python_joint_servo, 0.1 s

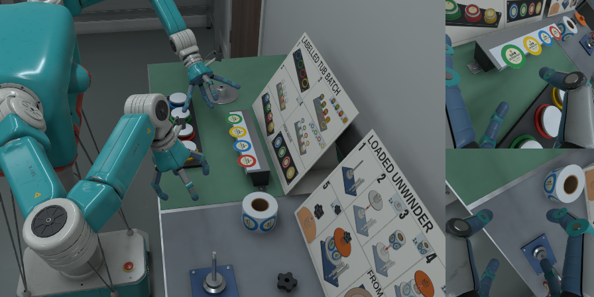R joints 41 81 -24 135 79 -96 131, 384 -349 156, 31 -6 -95, 29 -94 15, 93, tips 0 -53 123, 53 0 123, 0 53 123, -53 0 123. L joints 92 53 -105 105 -97 5 0, 512 54 90, 32 -74 -59, 7 -60 80, 60, tips 0 42 123, 96 0 108, 0 -31 123, -93 0 111. Torso joints 388. Base. Camera 333 -1064 883, 14 74 -66, 98 -18 2
right.servo_j([0.724, 1.414, -0.411, 2.358, 1.382, -1.680, 2.291])
right.gripper.move(0.093)
right.move_thumb(0.000, -0.053, 0.123)
right.move_index(0.053, 0.000, 0.123)
right.move_middle(0.000, 0.053, 0.123)
right.move_ring(-0.053, 0.000, 0.123)
left.servo_j([1.613, 0.932, -1.840, 1.833, -1.692, 0.091, 0.001])
left.gripper.move(0.060)
left.move_thumb(0.000, 0.042, 0.123)
left.move_index(0.096, 0.000, 0.108)
left.move_middle(0.000, -0.031, 0.123)
left.move_ring(-0.093, 0.000, 0.111)
torso.move(0.388)
base.move(0.000, 0.000, 0.000)

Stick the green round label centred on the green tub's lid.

right.servo_j([0.717, 1.411, -0.409, 2.359, 1.377, -1.680, 2.290])
right.move_index(0.054, 0.000, 0.123)
right.move_ring(-0.054, 0.000, 0.123)
left.servo_j([1.500, 0.884, -1.760, 1.748, -1.706, 0.031, 0.015])
left.gripper.move(0.038)
left.move_thumb(0.000, 0.030, 0.123)
left.move_middle(0.000, -0.018, 0.123)
left.move_ring(-0.096, 0.000, 0.109)
torso.move(0.390)
base.move(0.000, 0.000, 0.001)
